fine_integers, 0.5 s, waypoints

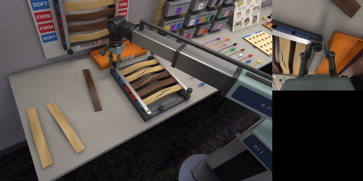R 356 -778 847, 0 0 -100, 37 -93 0, 39. Base. Camera 726 -148 1517, -43 -47 -77, -84 53 14
35572,-77849,84735,-30858,-5840,-35,3870,0,0,0

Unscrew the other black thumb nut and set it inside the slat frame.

35600,-77892,84686,-28015,14247,-39,3873,-12,-8,-5
